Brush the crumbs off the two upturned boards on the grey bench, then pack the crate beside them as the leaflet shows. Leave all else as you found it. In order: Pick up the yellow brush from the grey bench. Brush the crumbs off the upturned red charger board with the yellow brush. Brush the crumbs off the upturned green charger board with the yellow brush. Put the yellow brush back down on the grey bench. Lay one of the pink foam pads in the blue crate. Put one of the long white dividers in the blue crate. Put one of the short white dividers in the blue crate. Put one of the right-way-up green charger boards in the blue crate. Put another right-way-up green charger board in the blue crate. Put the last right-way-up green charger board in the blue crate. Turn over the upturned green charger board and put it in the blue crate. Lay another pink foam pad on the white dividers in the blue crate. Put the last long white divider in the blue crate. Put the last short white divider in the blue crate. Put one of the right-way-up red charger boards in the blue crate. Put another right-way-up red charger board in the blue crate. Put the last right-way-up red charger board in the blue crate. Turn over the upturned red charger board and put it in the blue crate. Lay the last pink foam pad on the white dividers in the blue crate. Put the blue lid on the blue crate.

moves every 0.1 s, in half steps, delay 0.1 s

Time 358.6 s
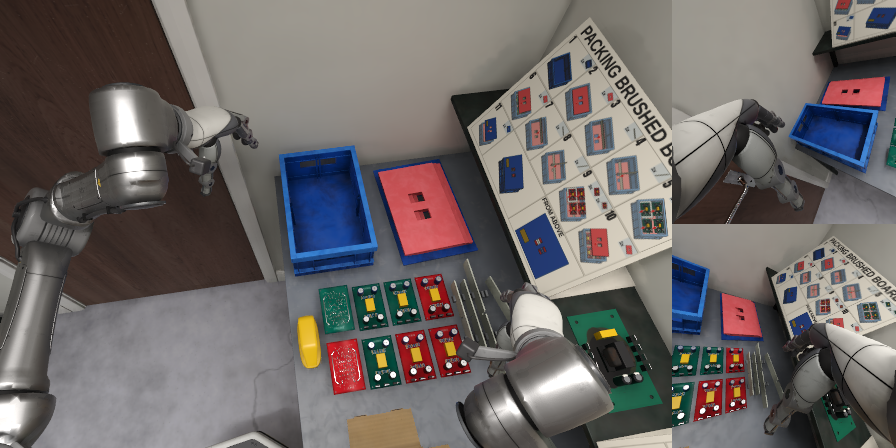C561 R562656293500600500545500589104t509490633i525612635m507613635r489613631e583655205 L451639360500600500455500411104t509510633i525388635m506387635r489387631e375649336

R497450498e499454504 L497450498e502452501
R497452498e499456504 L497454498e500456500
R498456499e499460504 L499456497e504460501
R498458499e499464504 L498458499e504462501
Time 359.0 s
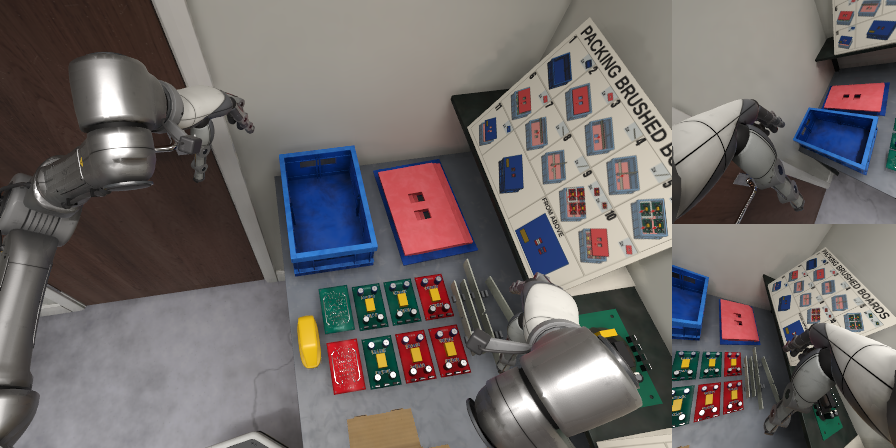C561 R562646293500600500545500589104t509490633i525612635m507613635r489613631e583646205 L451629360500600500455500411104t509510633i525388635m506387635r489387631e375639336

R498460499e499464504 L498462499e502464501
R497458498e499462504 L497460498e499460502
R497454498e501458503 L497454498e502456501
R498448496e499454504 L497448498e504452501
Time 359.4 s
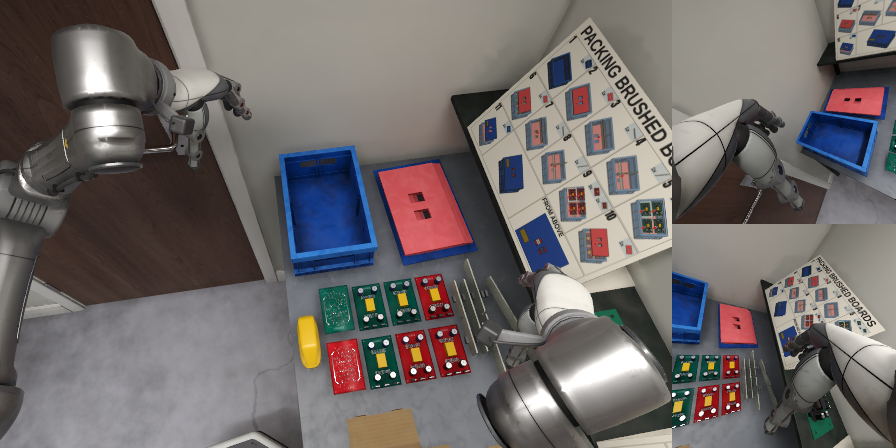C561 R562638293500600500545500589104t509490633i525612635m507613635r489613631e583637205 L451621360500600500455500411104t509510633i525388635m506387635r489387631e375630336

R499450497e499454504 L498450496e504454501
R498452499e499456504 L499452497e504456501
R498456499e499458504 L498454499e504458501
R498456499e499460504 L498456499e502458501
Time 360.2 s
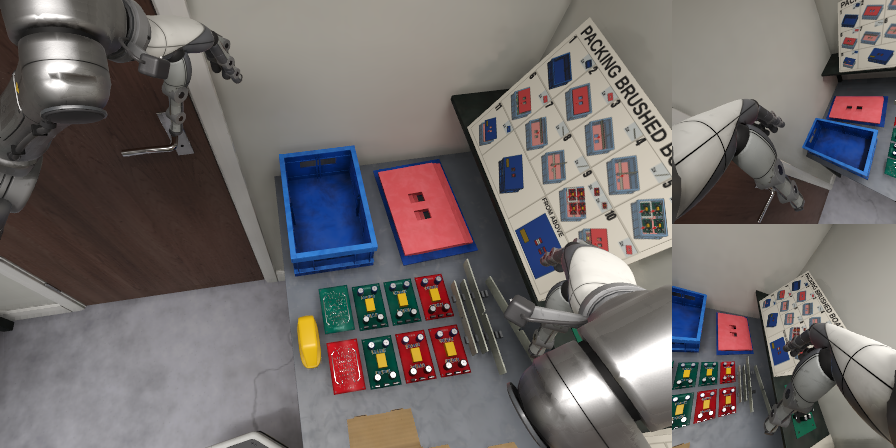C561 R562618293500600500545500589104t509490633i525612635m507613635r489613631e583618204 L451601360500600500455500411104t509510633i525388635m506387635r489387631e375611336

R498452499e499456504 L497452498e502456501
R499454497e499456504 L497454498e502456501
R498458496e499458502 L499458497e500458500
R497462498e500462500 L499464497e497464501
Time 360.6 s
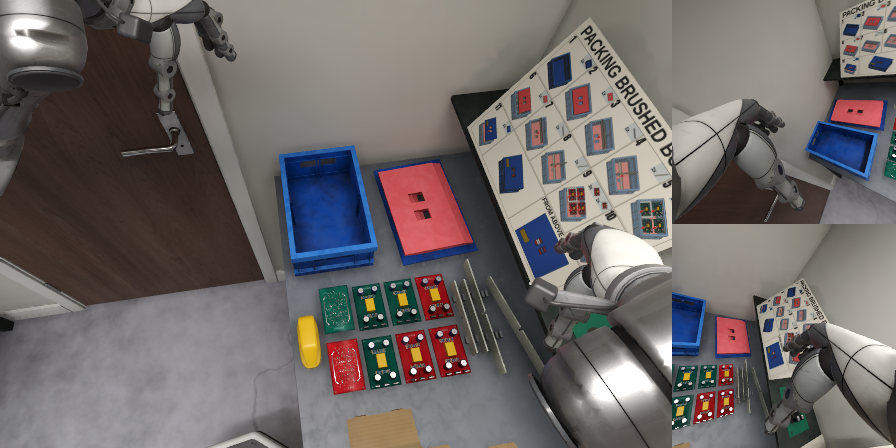C561 R562609293500600500545500589104t509490633i525612635m507613635r489613631e583608204 L451592360500600500455500411104t509510633i525388635m506387635r489387631e375601336

R497470498e499472504 L497470498e502474501
R498478499e499482504 L497478498e502484501
R498486499 L498486499e504490501
R498490499 Le504496501
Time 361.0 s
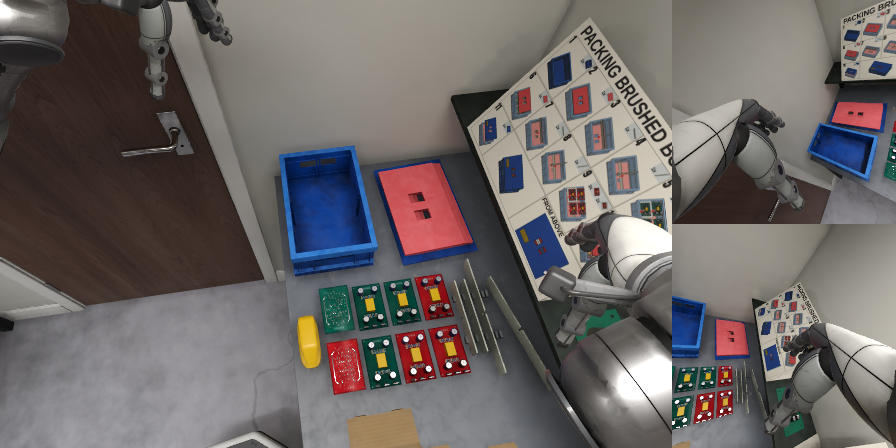C561 R562604293500600500545500589104t509490633i525612635m507613635r489613631e583604204 L451587360500600500455500411104t509510633i525388635m506387635r489387631e375597336

hold
hold
hold
B503503504
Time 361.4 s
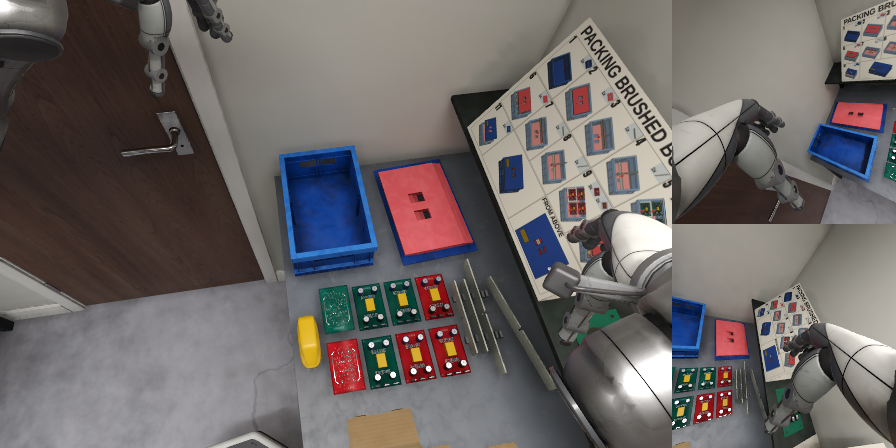C561 R562603293500600500545500589104t509490633i525612635m507613635r489613631e583603204 L451586361500600500455500411104t509510633i525388635m506387635r489387631e375597336

B511510514
B522521528
L489504512 B532531541
B538537548
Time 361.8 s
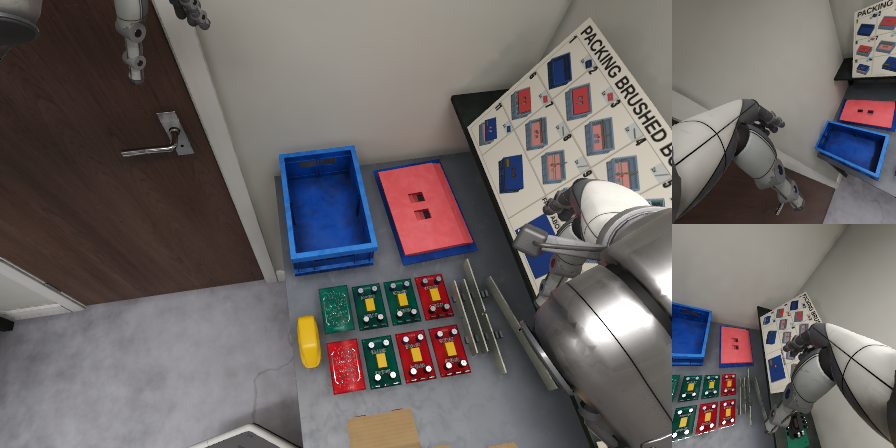C561 R552603312499600501539500592104t509490633i525612635m507613635r489613631e578603227 L436585371499600501461500408104t509510633i525388635m506387635r489387631e361597343

B540538550
B536535547
B528527537
B518517523
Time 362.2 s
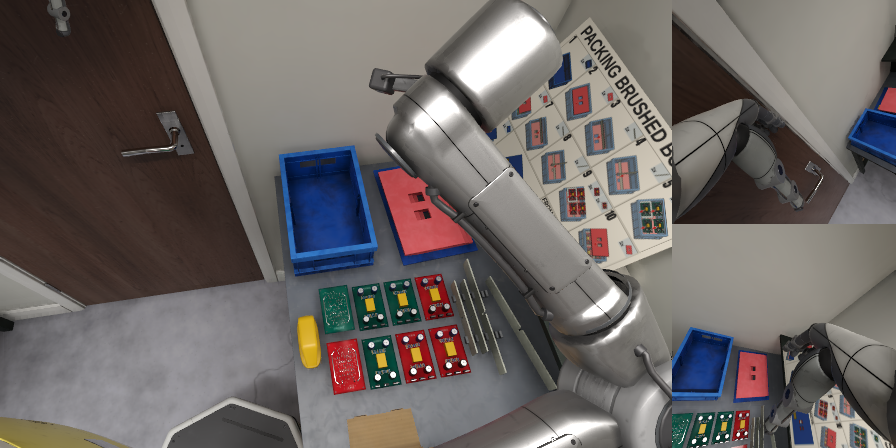C561 R526604351500600499526501597104t509490633i525612635m507613635r489613631e566603265 L403588394500600499474499404104t509510633i525388635m506387635r489387631e335597353

hold
hold
hold
hold
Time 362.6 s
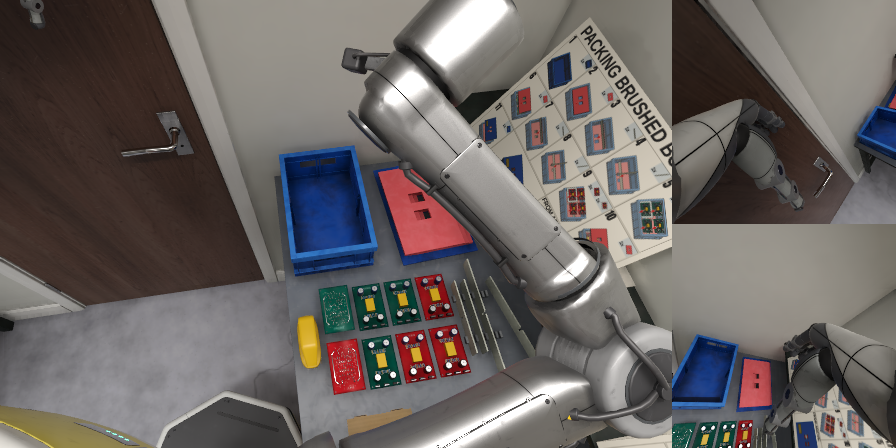C561 R525603351500600500525500597104t509490633i525612635m507613635r489613631e565603269 L401586393500600500475500403104t509510633i525388635m506387635r489387631e332596354

hold
hold
hold
hold
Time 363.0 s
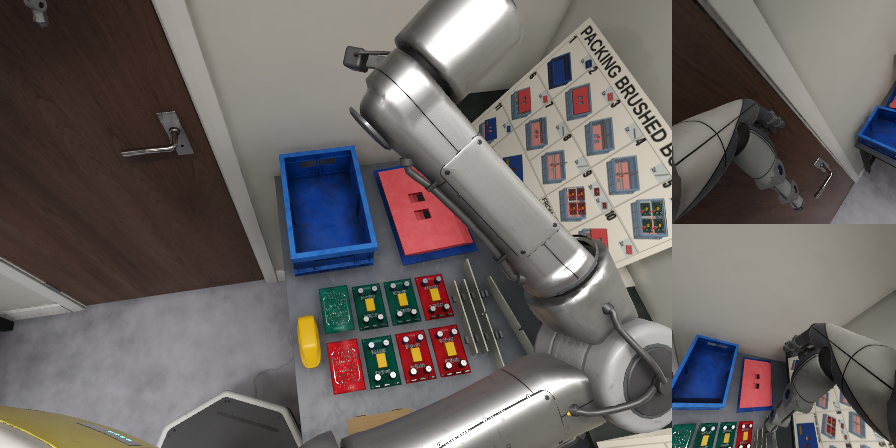C561 R524603353500600500524500597104t509490633i525612635m507613635r489613631e564603270 L401587395500600499475499403104t509510633i525388635m506387635r489387631e332597353

hold
hold
R505524496500498500500e509494475 L512518486500506500500t500499500i500501500m500501500r500501500e484500494
R510552492500494500500e518504455 L526542472500512500500t501496501i500504501m500505500r500505500e469490489
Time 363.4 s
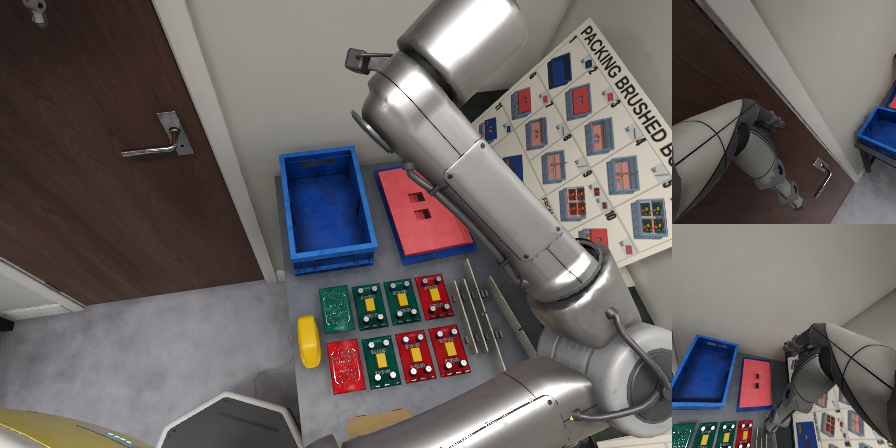C561 R525603352500600500524500597104t509490633i525612635m507613635r489613631e564603270 L402586393500600500475500403104t509510633i525388635m506387635r489387631e332597353

R517578485500492500500e519528446 L538560453500516500500t501493501i500507501m500508500r500508500e460488485
R522594481500490500500 L548570443501518498500t502490500i500510500m500510500r500510500e461486483
R527604482500488500500e511566447 L554578440499522497500t502489500i500511500m500511500r500510500e475498491
R527604485500488500500e507572447 L555582443498522499500t502490500i500509499m500511500r500511500
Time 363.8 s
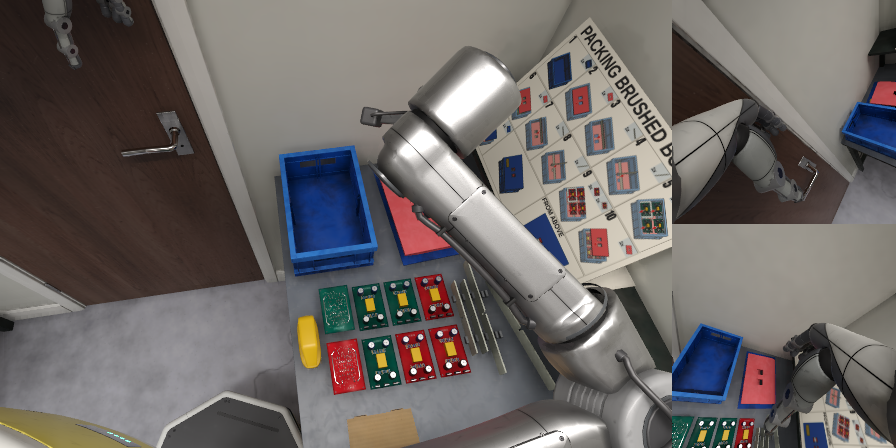C561 R529624349500600500517500599104t509490633i525612635m507613635r489613631e569611256 L412602383499600501461500408083t511499634i525399636m506398635r489398631e324594350

R524606485500488500500 L555584443498522499500t501491500i500509500m500511500r500511500
R524604485500490500500 L552582444498522499500t502490500i500510500m500511500r500511500
R523604484500490500500 L552580441498524499500t501496500i500505500m500505500r500505500
R523602484501490498500 L552578441498524499500t501497500i500505500m500504500r500504500
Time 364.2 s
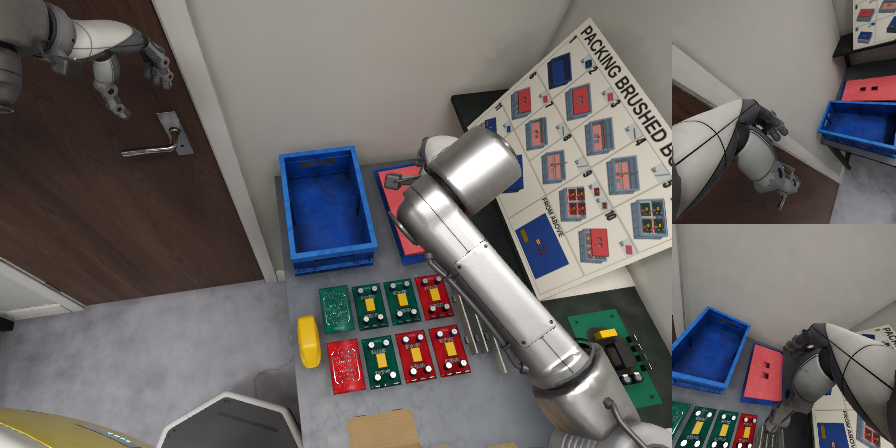C561 R534644347500600499510501600104t509490633i525612635m507613635r489613631e569620247 L422617373499600500449500414062t512489634i525410636m506411635r489410631e326601351

R524604482501488498500 L553578442498522499500i500501500m500501500r500502500
R524604482502488501500 L553580442498522499500t500492500i500505500m500503500
R524604485502490501500 L553580442501522498500t500499500i500501500m500501500
R524604485500490500500 L552580444501524498500t500499500i500501500
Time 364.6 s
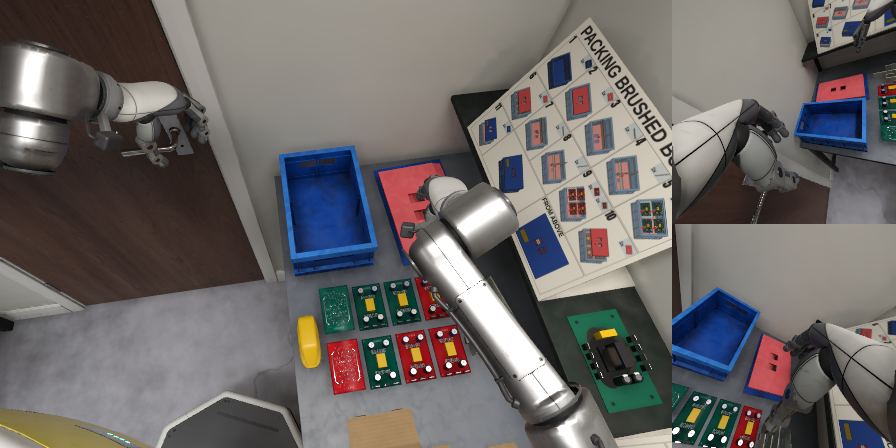C561 R541669343500600500500500600104t509490633i525612635m507613635r489613631e568631234 L435636359499600500434500425054t513484634i525414635m506413635r489412631e335616353

R523602484501490498500 L552580444498524499500t500501500e545580494
R520598484501490498500 L551580442498522499500
R516580487500492500500 L551580442500522500500
R514558490500494500500 L552578444501522498500
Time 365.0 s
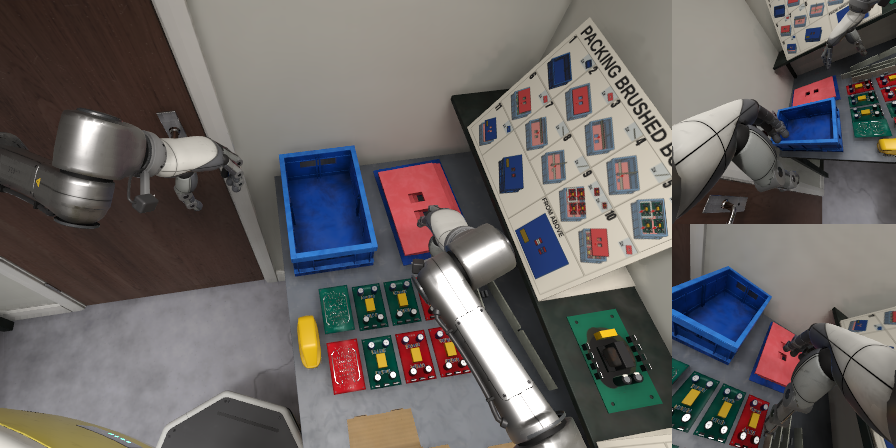C561 R545689341500600500493500600104t509490633i525612635m507613635r489613631e565639229 L447653347499600500422499437055t513485634i525413635m506413635r489412631e345631351

R506530494 L552580444499522497500
R499508497501498498500 L551580442498522499500
L551580442500522500500
L552578444501522498500
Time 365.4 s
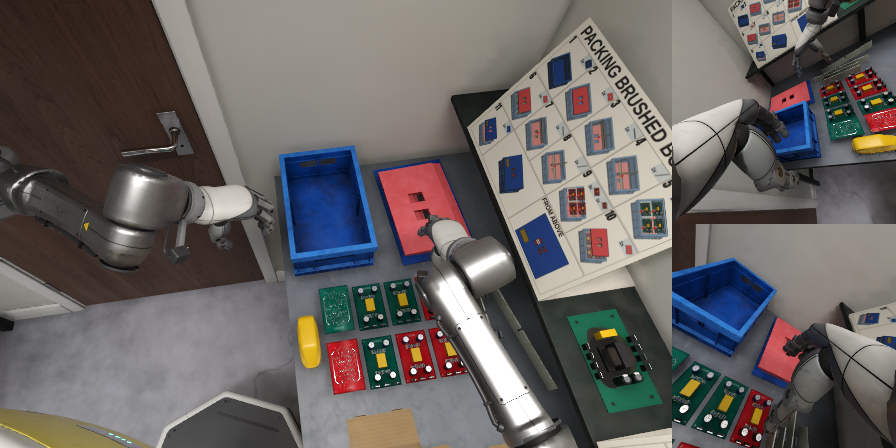C561 R546693340500600500491500600104t509490633i525612635m507613635r489613631e564640228 L458671335499600500413499450055t513485634i525413635m506413635r489412631e354643347

L552578444499522497500
L552580444499522497500
L552580444501522498500
L549576444501522498500e542536477
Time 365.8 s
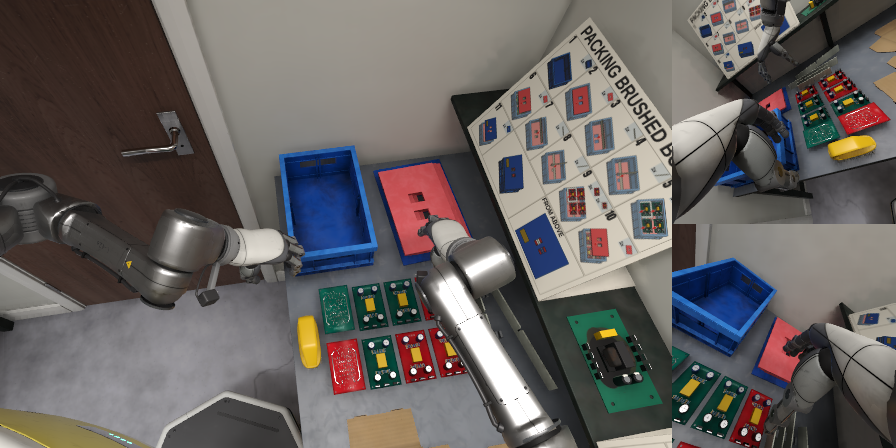C561 R547693340500600500491500600104t509490633i525612635m507613635r489613631e564640228 L468685325500600500407500463055t513485634i525413635m506413635r489412631e361652343

L540562455498518499500
L528544468498512499500
L514522483
L503508492
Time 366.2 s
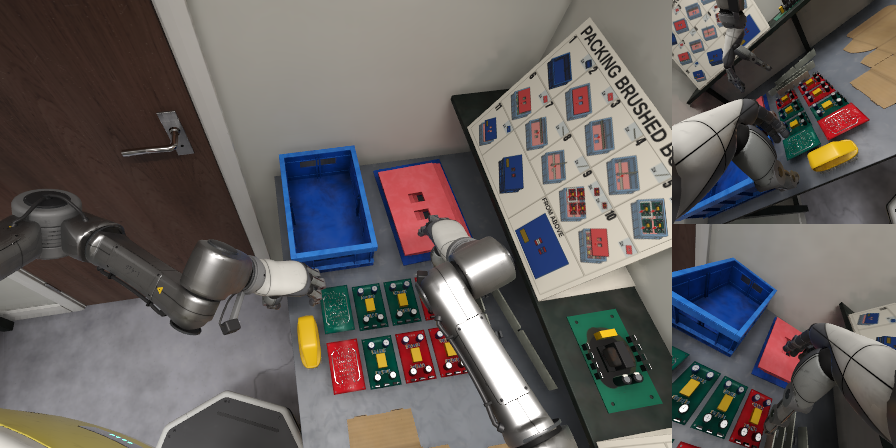C561 R547693340500600500491500600104t509490633i525612635m507613635r489613631e565640228 L477698316499600500403499474055t513485634i525413635m506413635r489412631e369658338

hold
hold
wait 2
R497496498 L497496501
L496496499
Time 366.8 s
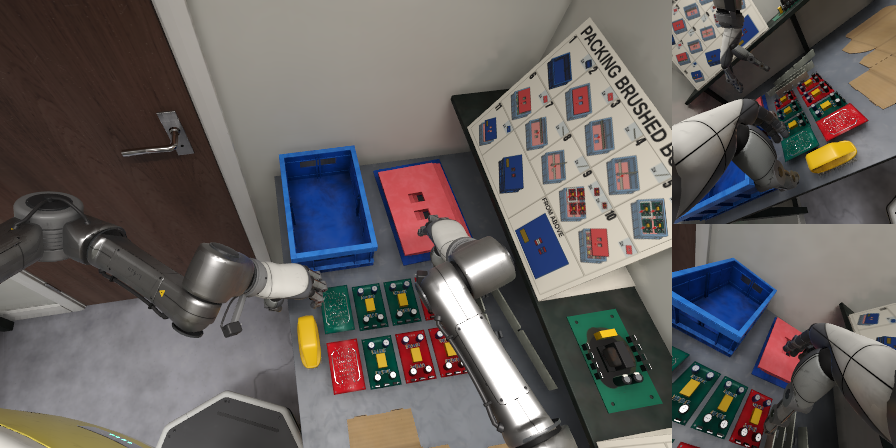C561 R546693340500600500491500600104t509490633i525612635m507613635r489613631e565640228 L477698316500600500403500474055t513485634i525413635m506413635r489412631e369659338

hold
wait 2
Rm500499500
R497496498i497500500m499484499r500491501
Ri494500500m498457486r499460495
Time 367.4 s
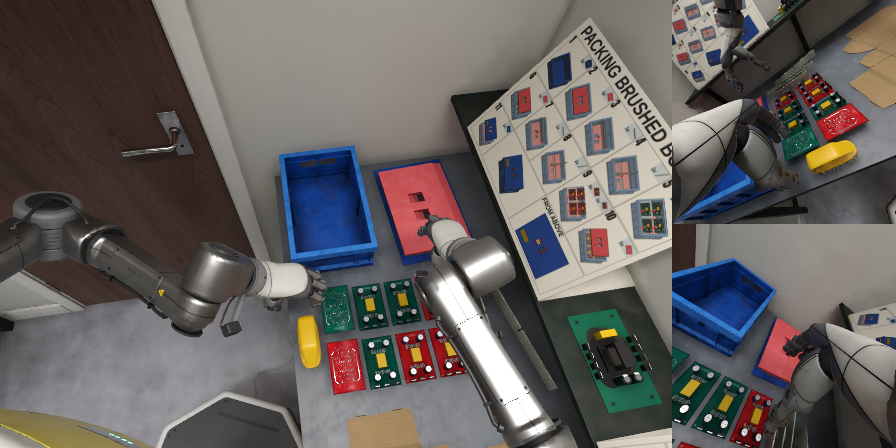C561 R546693340500600500491500600104t509490633i525612635m506612635r489613631e565640228 L477698316500600500403500474055t513485634i525413635m506413635r489412631e369659338

Ri493500499m499441461r500434467
Ri494500499m501453449r500443446
Rm502478460r502471451
Rm501495481r501494473
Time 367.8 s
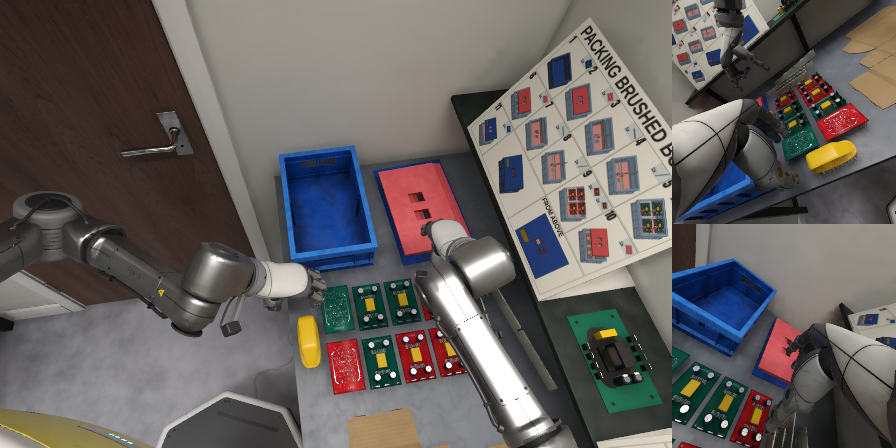C561 R546693340500600500491500600074t509490633i517612634m506548586r489543583e565640228 L477698316500600500403500474055t513485634i525413635m506413635r489412631e369659338

Rr501501490
Rr500501494
hold
hold
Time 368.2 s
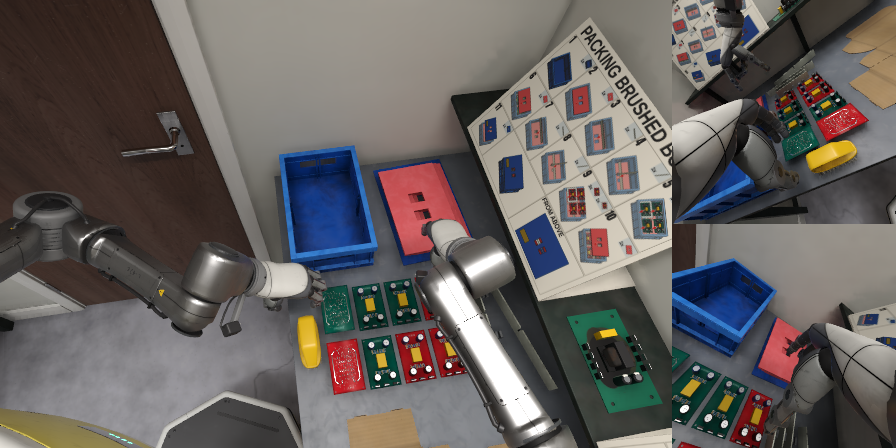C561 R546693340500600500491500600074t509490633i516612634m506547581r489544571e565640228 L477698316500600500403500474055t513485634i525413635m506413635r489412631e369659338

hold
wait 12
L503520488500504500500
L510544478500506500500
L515566467501508498500
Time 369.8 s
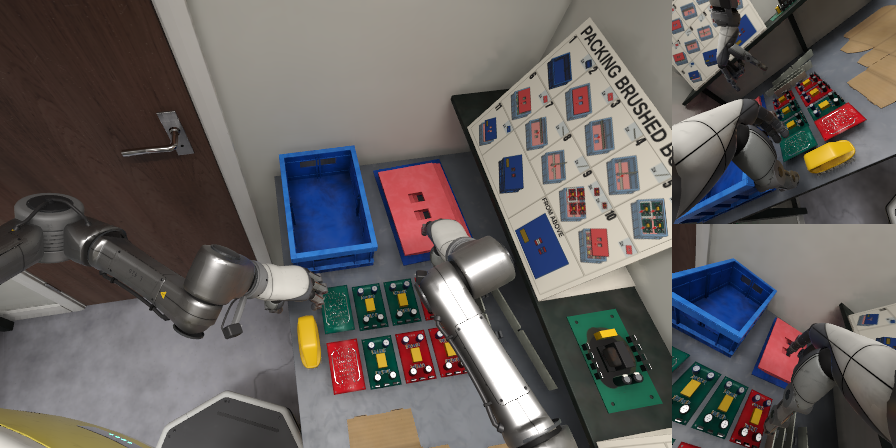C561 R546693340500600500491500600074t509490633i516612634m506547581r489544571e565640228 L478702314499600500403499476055t513485634i525413635m506413635r489412631e370661337

L518576462501510498500
L516566465501510498500
L511548473
L504526486498504499500
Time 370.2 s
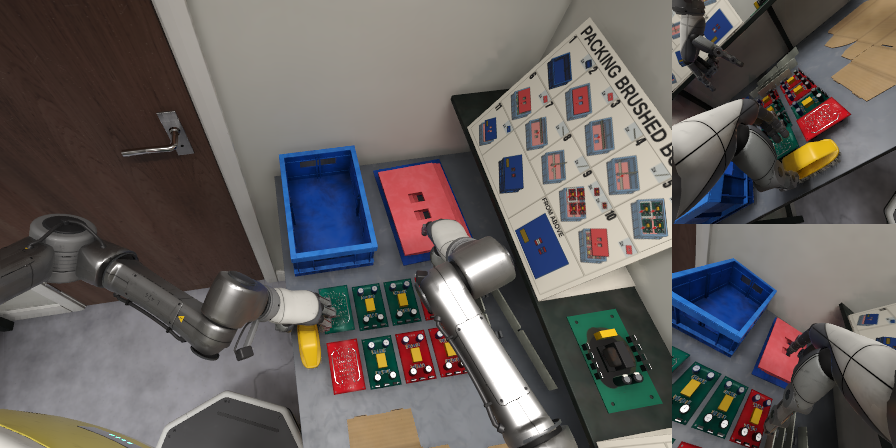C561 R546693340500600500491500600074t509490633i516612634m506547581r489544571e565640228 L481715308500600500402500482055t513485634i525413635m506413635r489412631e372667331

L499510494
L498500499
hold
hold
hold
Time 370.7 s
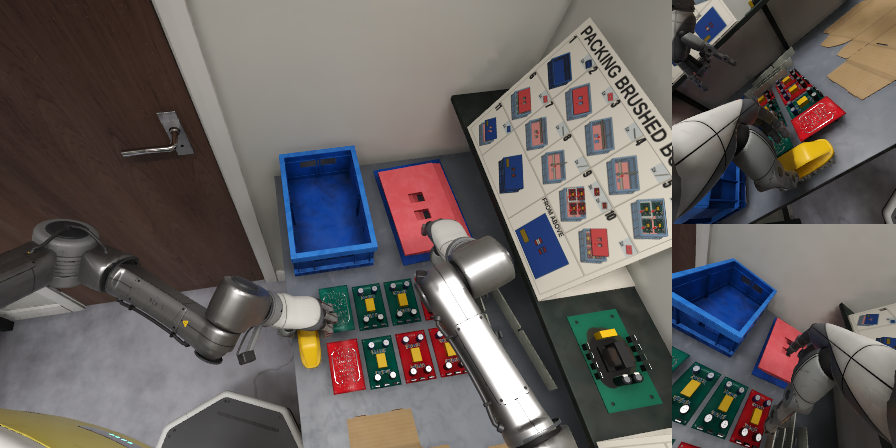C561 R546693340500600500491500600074t509490633i516612634m506547581r489544571e565640228 L482717307500600499401500483055t513485634i525413635m506413635r489412631e372668330

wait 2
L497504501500496500500
L497512501500494500500e502504494
L498522499e501508491
L497530498e499510490
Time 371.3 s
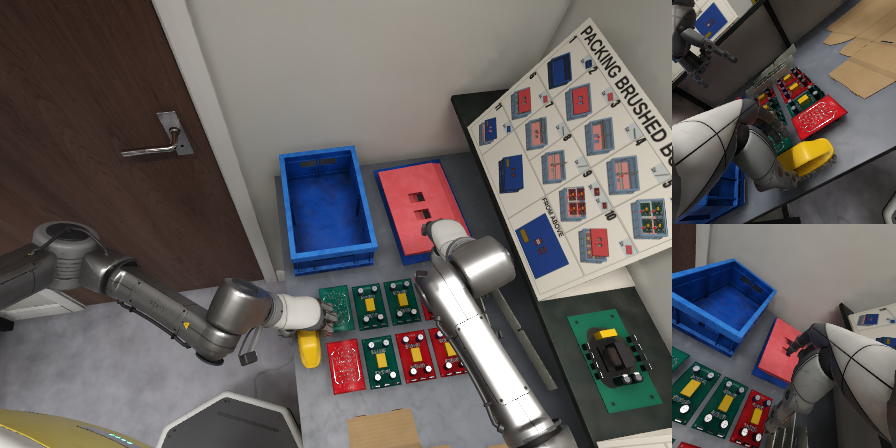C561 R546693340500600500491500600074t509490633i516612634m506547581r489544571e565640228 L482719307500600499402500481055t513485634i525413635m506413635r489412631e372669329

L497530498e499512490
L498528499t500498500i500502500m500502500r500502500e499510490
L498522499t501495500i500505500m500505500r500505500e501508491
L498514499m500505500e502504494
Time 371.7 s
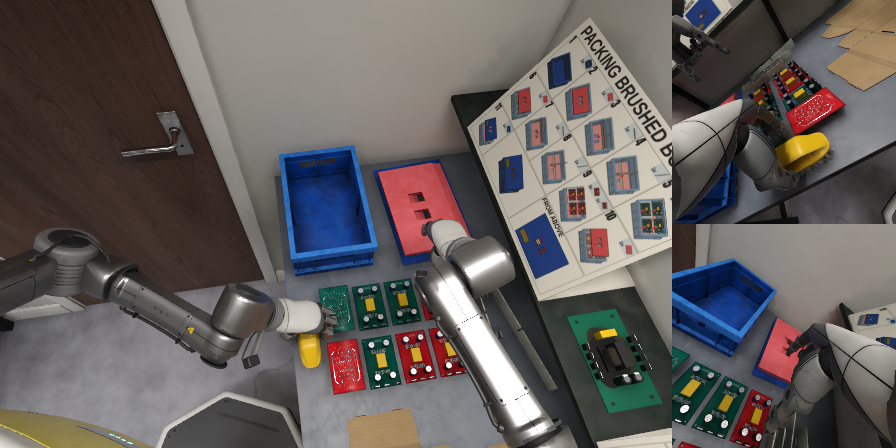C561 R546693340500600500491500600074t509490633i516612634m506547581r489544571e565640228 L482726307500600499402500481054t513484634i525414636m506414635r489413631e372671327

L497506498t501496500i500505500m500505500r500505500
Lt501496500i500505500m500505500r500505500
Lt501496500i500505500m500505500r500505500
Lt501496500i500505500m500505500r500505500
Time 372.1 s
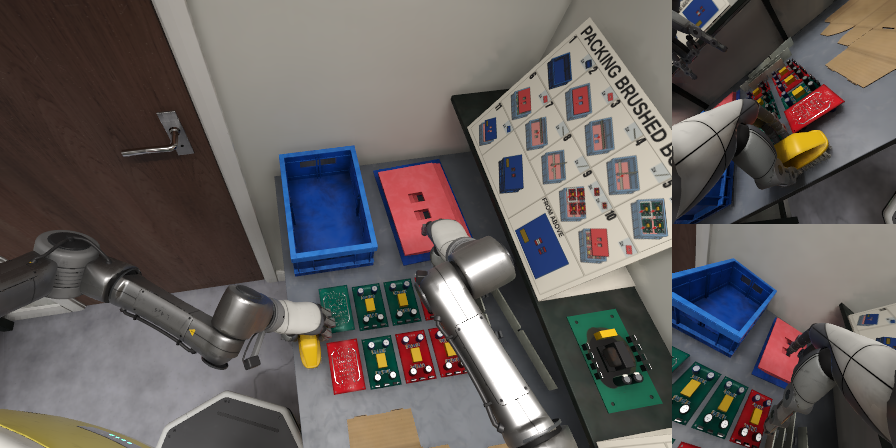C561 R546693340500600500491500600074t509490633i516612634m506547581r489544571e565640228 L482727307500600499402500481040t514478634i525422636m506422635r489421631e371672326

Lt501496500i500505500m500505500r500505500
Lt501496500i500505500m500505500r500505500
Lt501496500i500505500m500505500r500505500
Lt501496500i500505500m500505500r500505500
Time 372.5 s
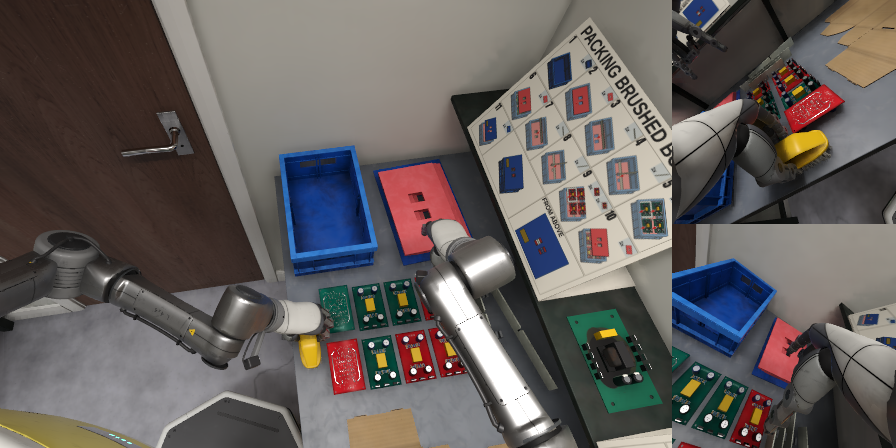C561 R546693340500600500491500600074t509490633i516612634m506547581r489544571e565640228 L482727307500600499402500481031t515474634i525427636m506427635r489426631e371672326

Lt501496500i500505500m500505500r500505500
Lt501496500i500506500m500505500r500505500
Lt501496500i500506500m500505500r500501500
Lt500501500i500506500m500505500
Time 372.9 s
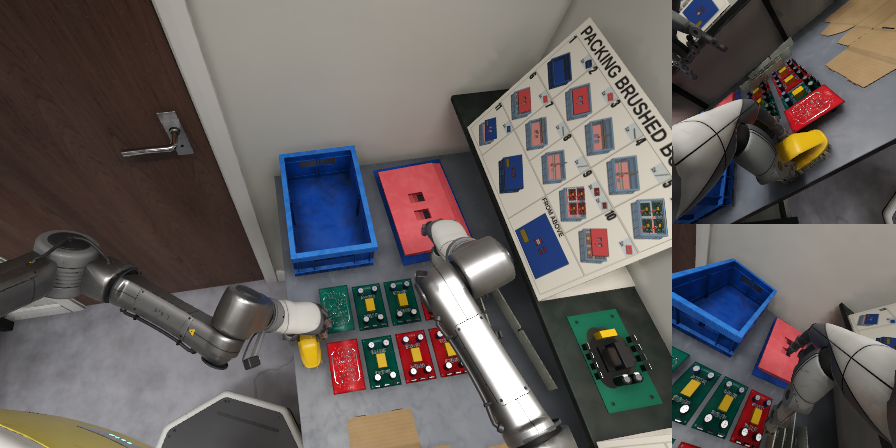C561 R546693340500600500491500600074t509490633i516612634m506547581r489544571e565640228 L482727307500600499402500481021t515471634i525434636m506434635r489431632e371672326

Li500500499m500505500r500499500
Li500500499m500505500
Lm500505500
Lm500505500
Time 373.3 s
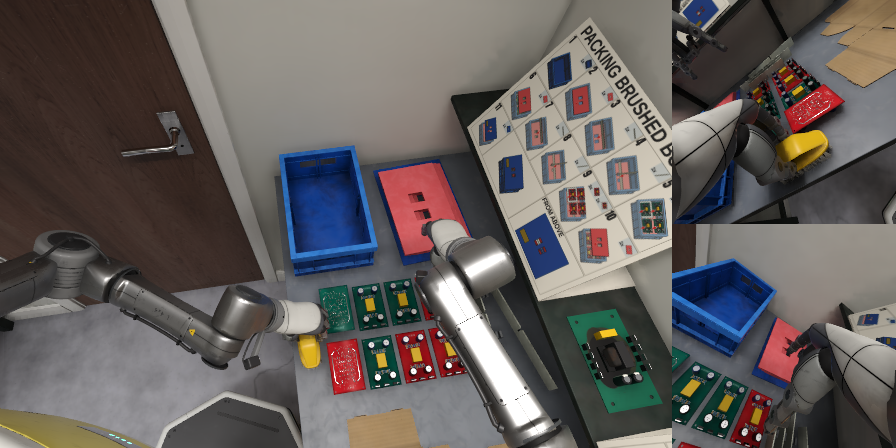C561 R546693340500600500491500600074t509490633i516612634m506547581r489544571e565640228 L482727307500600499402500481019t515472634i525434635m506440636r489430632e371672326

Lt500498500m500503500r500501500
Lt501491498i499504499m500501499r500502499
Lt502482496i499508498m500502498r500503499
Lt502477493i498511496m500505496r500504499
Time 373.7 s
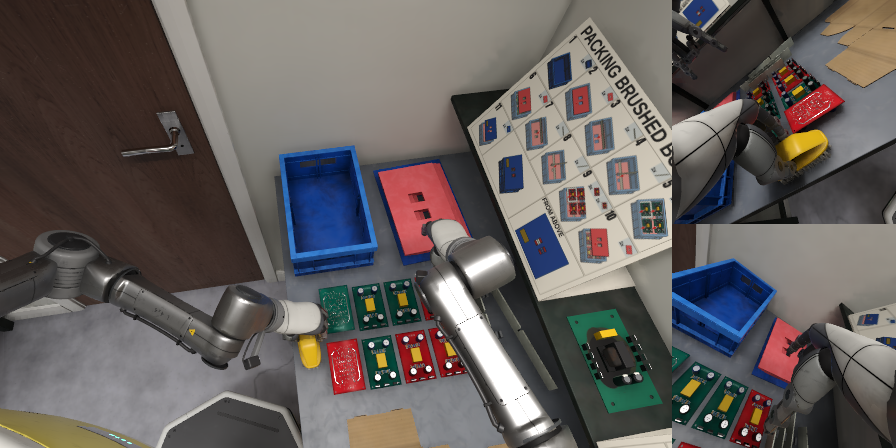C561 R546693340500600500491500600074t509490633i516612634m506547581r489544571e565640228 L482727307500600499402500481015t515470634i525435635m506442635r489431631e371672326

Lt501481494i499511496
Lt501482494i499512496m500506497r500504499
Lt501482495i499511497m500505499
Lt501482495i498510497
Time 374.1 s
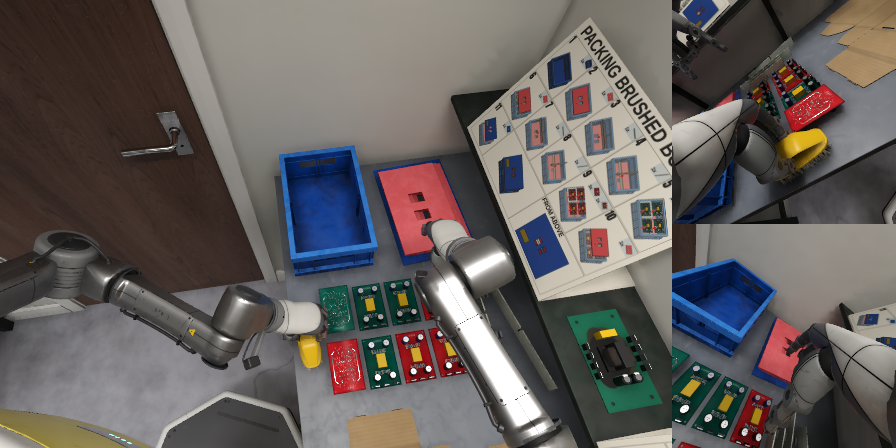C561 R546693340500600500491500600074t509490633i516612634m506547581r489544571e565640228 L482727307500600499402500481011t516467633i525437635m507443634r489431631e371672326

Lt501482495m499504499
L498488499t501482495
L498468499t500482494r500504499
L504454493t500482494
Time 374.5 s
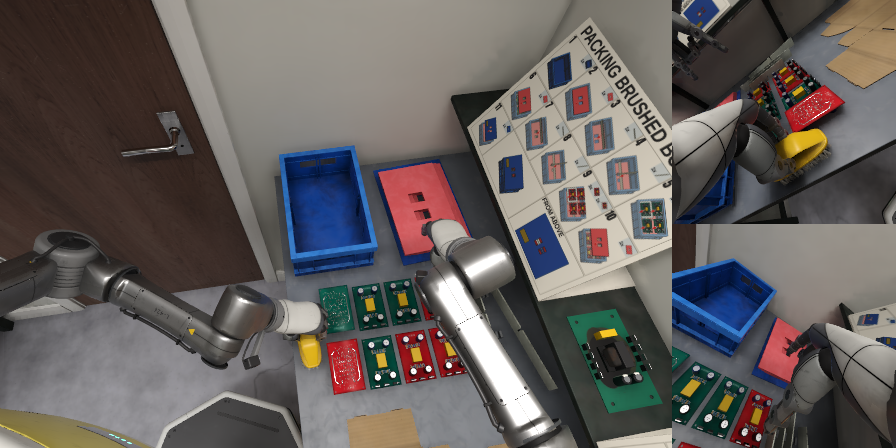C561 R546693340500600500491500600074t509490633i516612634m506547581r489544571e565640228 L482726307500600499402500481011t516467633i524436635m506443635r489432631e371672326

L518454483502502501500t500482494
L539464466502504501500t500482495
L561482449500508500500t500482495
L569494443500508500500t500482495e579496478
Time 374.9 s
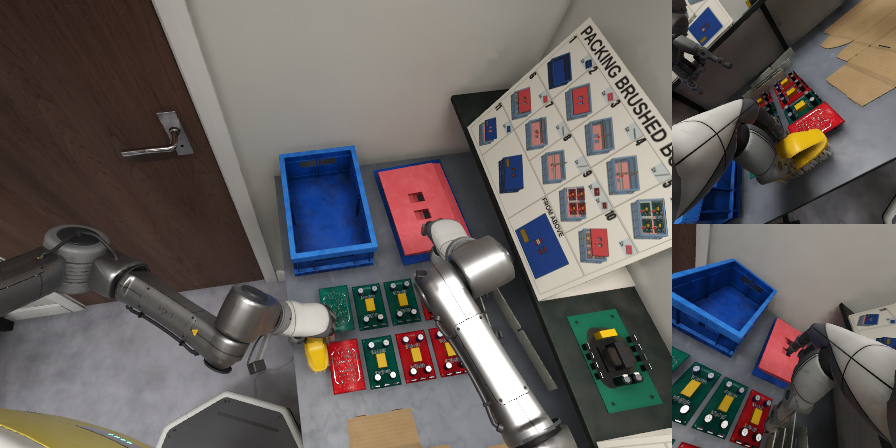C561 R546693340500600500491500600074t509490633i516612634m506547581r489544571e565640228 L490718301500600500401499484011t516467633i524436635m506443635r489432631e381670326

L561500449501508498500t500482495e569496479
L541506465t499482495
L517516482t499482495
L509518494t499482495
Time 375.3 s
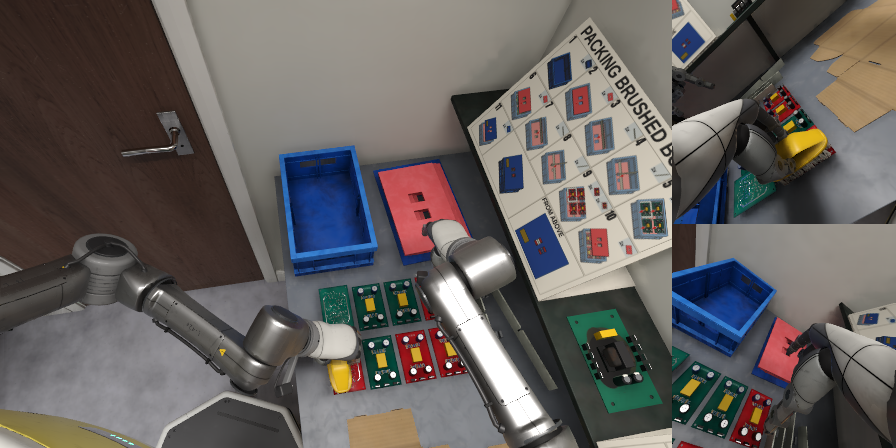C561 R546693340500600500491500600074t509490633i516612634m506547581r489544571e565640228 L499720293500600500401500487011t516467633i524436635m506443635r489432631e391670322

L516510501t499482495
L526502505t499482495
L528498504t499482495e529484503
L516498501t498482495e523474516
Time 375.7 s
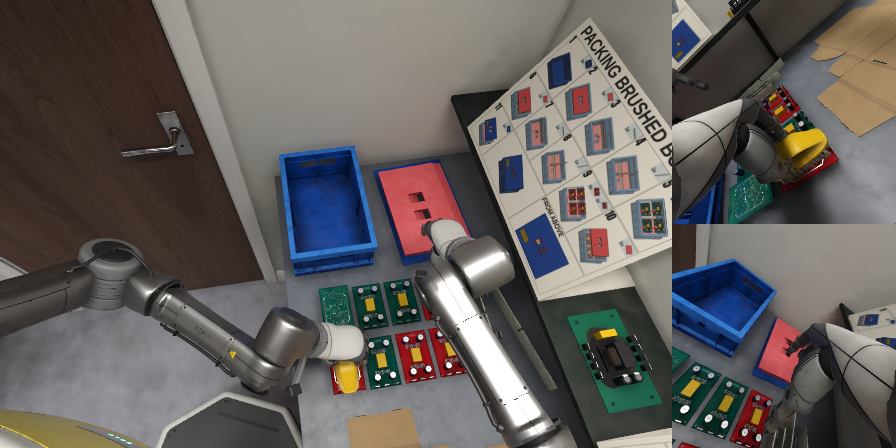C561 R546693340500600500491500600074t509490633i516612634m506547581r489544571e565640228 L504721294500600500401500487011t516467633i524436635m506443635r489432631e395669321

L491498499t498482495e504476522
L470498494t498482495
L463498494t498482495
L477498494t498482495
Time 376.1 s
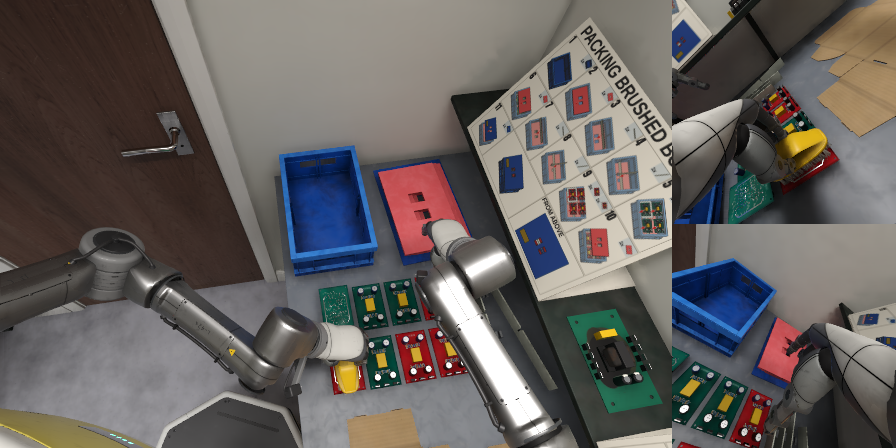C561 R546693340500600500491500600074t509490633i516612634m506547581r489544571e564640228 L502721294500600500401500487011t516467633i524436635m506443635r489432631e395666324

L503500499t498482495
L525500502t497482495r500504499
L531498504t497482495
L518498502t497482495
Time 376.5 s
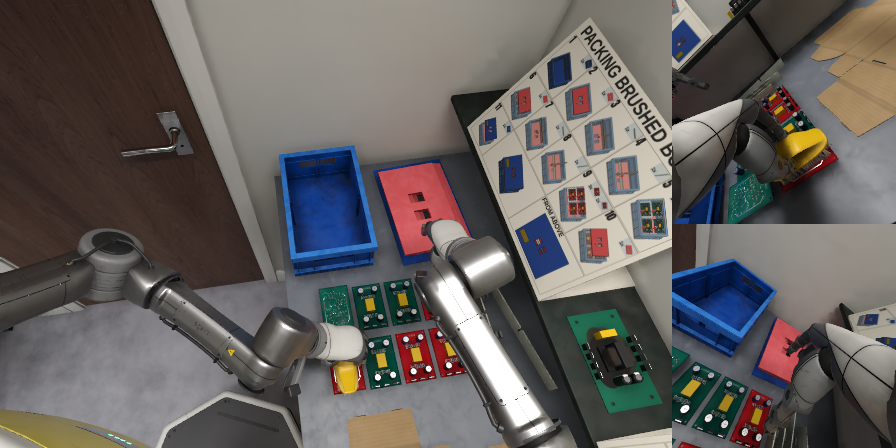C561 R546693340500600500491500600074t509490633i516612634m506547581r489544571e564640228 L503721294500600500401500487011t516467633i524436635m506443635r489432631e395667323

L491498499t497482494
L472498496t497482494
L464500493t497482494r500505498
Lt496483495
